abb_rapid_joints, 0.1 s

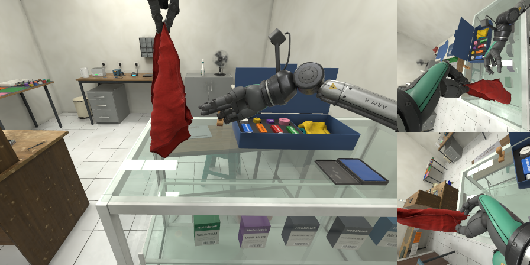R joints 96 49 -76 95 -65 45 -103, 549 -19 212, -19 95 -26, 90 7 -43, 34, tips 15 22 124, 23 72 125, 6 71 125, -10 40 66, -21 40 59. L joints 132 18 -81 49 106 -89 -15, 558 72 388, 14 11 -98, -63 78 0, 0, tips 15 -40 125, 24 -49 125, 6 -49 125, -10 -43 56, -22 -41 51. Torso joints 287. Base. Head 0 23. Camera 130 0 365, 89 0 -46, 0 -100 0
T_ROB_R: MoveAbsJ [95.7,49.3,-76.4,95.1,-65.2,45.1,-103.0], vmax, fine, tool0;
T_ROB_R: g_MoveTo 33.9;
T_ROB_R: Set_thumb [15.2,22.4,124.4];
T_ROB_R: Set_index [23.2,71.6,125.4];
T_ROB_R: Set_middle [6.3,71.0,125.4];
T_ROB_R: Set_ring [-10.0,40.4,66.3];
T_ROB_R: Set_little [-21.0,39.6,59.3];
T_ROB_L: MoveAbsJ [131.5,18.0,-81.3,49.4,105.5,-88.6,-15.1], vmax, fine, tool0;
T_ROB_L: g_MoveTo 0.0;
T_ROB_L: Set_thumb [14.8,-40.2,125.2];
T_ROB_L: Set_index [23.8,-49.5,125.4];
T_ROB_L: Set_middle [6.0,-48.6,125.4];
T_ROB_L: Set_ring [-10.5,-43.3,55.7];
T_ROB_L: Set_little [-21.9,-41.4,50.9];
Set_torso [287.4];
Set_base [0.0,0.0,0.0];
Set_head [-0.1,23.0];

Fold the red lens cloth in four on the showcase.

T_ROB_R: MoveAbsJ [95.9,48.6,-76.9,95.5,-66.2,44.4,-101.7], vmax, fine, tool0;
T_ROB_R: g_MoveTo 34.0;
T_ROB_R: Set_thumb [14.9,21.7,124.0];
T_ROB_R: Set_index [23.2,71.8,125.5];
T_ROB_R: Set_middle [6.3,71.2,125.4];
T_ROB_R: Set_ring [-10.1,40.4,66.4];
T_ROB_R: Set_little [-20.7,39.6,59.3];
T_ROB_L: Set_thumb [16.1,-56.3,119.8];
T_ROB_L: Set_index [21.5,-40.8,122.5];
T_ROB_L: Set_middle [5.7,-42.4,122.1];
T_ROB_L: Set_ring [-10.7,-43.6,55.4];
T_ROB_L: Set_little [-21.4,-41.4,50.9];
Set_base [0.1,-0.1,0.0];
